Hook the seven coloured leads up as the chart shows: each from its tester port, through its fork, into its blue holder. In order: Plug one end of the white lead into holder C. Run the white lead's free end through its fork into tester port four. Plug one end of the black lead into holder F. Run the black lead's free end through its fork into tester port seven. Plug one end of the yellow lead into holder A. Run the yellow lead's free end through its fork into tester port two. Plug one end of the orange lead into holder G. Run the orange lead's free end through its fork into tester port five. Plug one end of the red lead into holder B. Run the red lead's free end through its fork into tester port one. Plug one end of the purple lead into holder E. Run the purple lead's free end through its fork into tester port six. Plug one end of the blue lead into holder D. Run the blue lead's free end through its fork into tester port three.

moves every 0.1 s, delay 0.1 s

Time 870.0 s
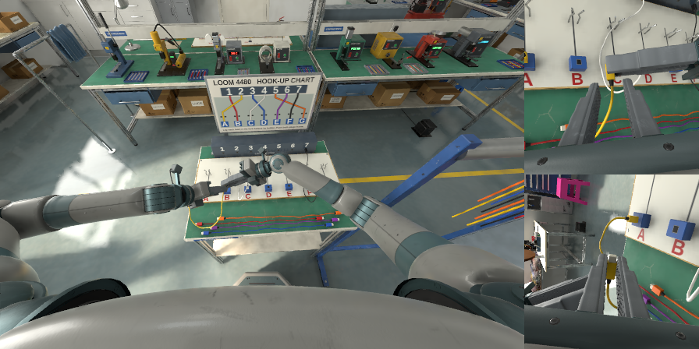C555 R457659349413550496550587503013e583630301 L457657342540575552586450506032e351594283 E500554

L505508504
hold
hold
hold
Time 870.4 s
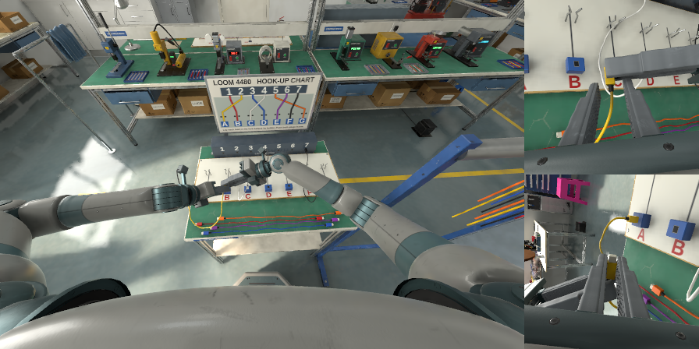C555 R457659349413550496550587503013e583630301 L459660343540575552586450506032e352596283 E500554

L501499500500500500468
hold
hold
hold
hold
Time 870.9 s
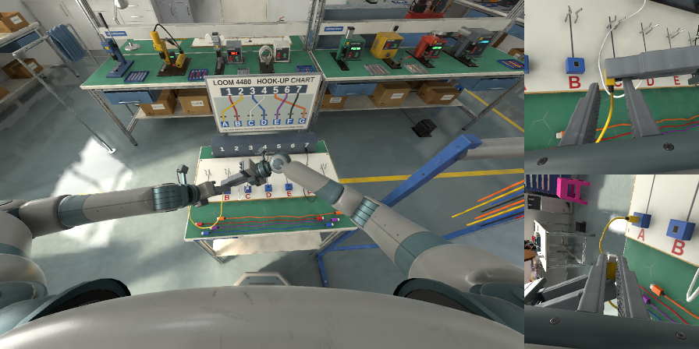C555 R457659349413550496550587503013e583630301 L459660344540575552586450506013e352596283 E500554

L501499498
hold
hold
R501499499500500500510
R501499499500500500506
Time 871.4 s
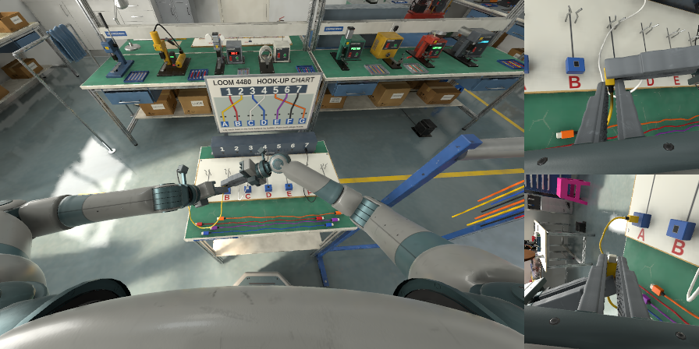C555 R457659349413550496550587503023e583630301 L459661344540575552586450506011e352596283 E500554

hold
hold
R506496500
R515490501
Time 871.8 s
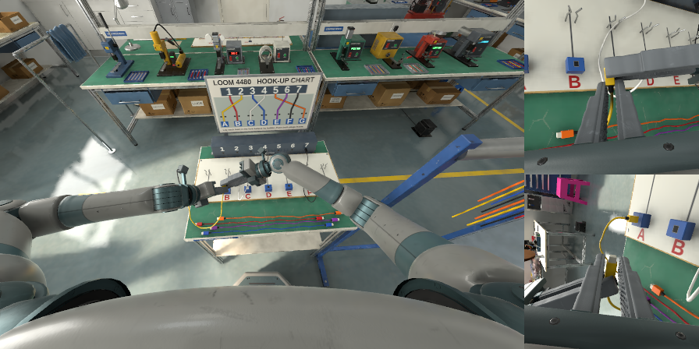C555 R457659349413550496550587503019e584630301 L459661343540575552586450506011e352596283 E500554

R526486504501500499500
R533485506503501498500
R534487507504501497500
R528490506503501497500
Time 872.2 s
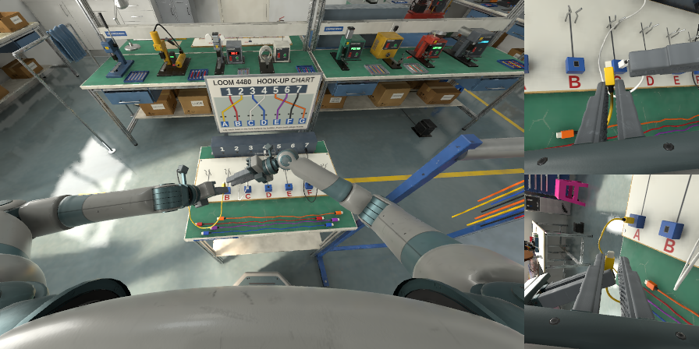C555 R467655351414552498552585505019e592627301 L459661343540575552586450506011e352596283 E500554

R519493504502501498500
R510496502
hold
hold
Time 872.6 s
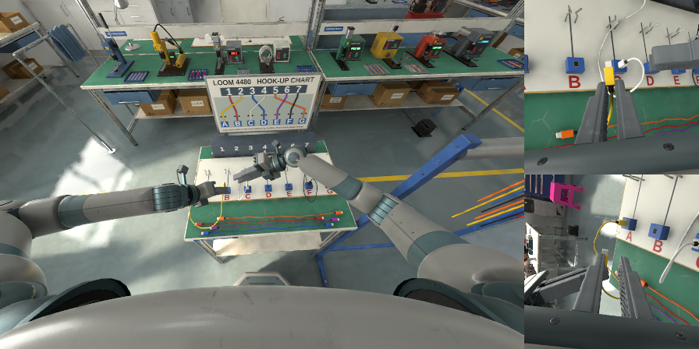C555 R471653352415553500553584506019e595625300 L459661343540575552586450506011e352596283 E500554

hold
Re496504498
Re487514490
Re478524482
Re471529477
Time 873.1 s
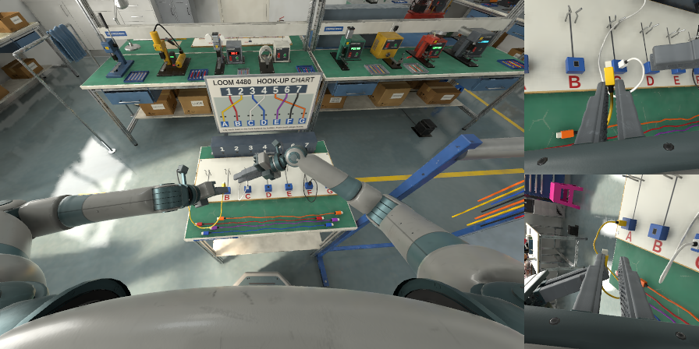C555 R471653352415553500553584506019e592629297 L459661343540575552586450506011e352596283 E500554

R500499499e467529476
R500499499e464528476
Re462526477
Re460524478
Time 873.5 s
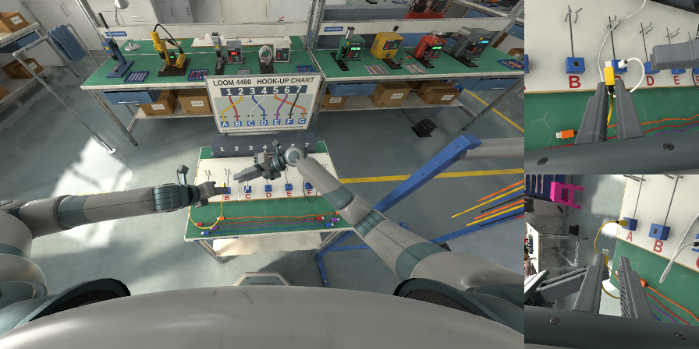C555 R471653352415553499553585506019e581639289 L459661343540575552586450506011e352596283 E500554

Re457521478
Re455518479
Re453515480
Re461510485
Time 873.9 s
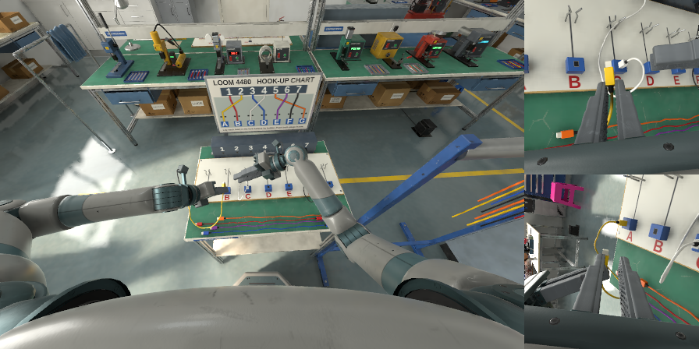C555 R471653352415553500553585506019e566646282 L459661344540575552586450506011e352596283 E500554

hold
hold
hold
hold
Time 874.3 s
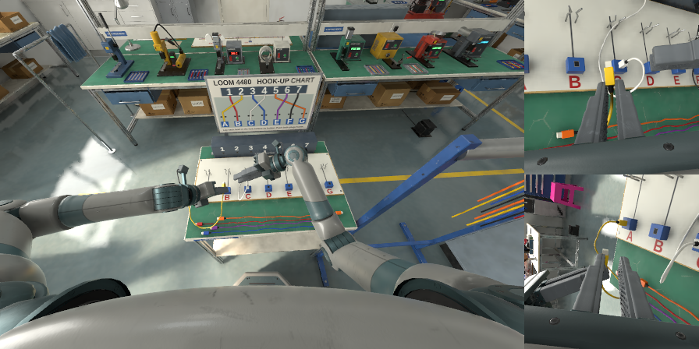C554 R471653352415553500553585506019e560648280 L459661344540575552586450506011e353596284 E500554

R501499499
hold
R503499500501500499500 L500499500500500501500
R509499502503501497500 L498499502500500502500
R517499506506503495500 L495499505500500503500e500493507
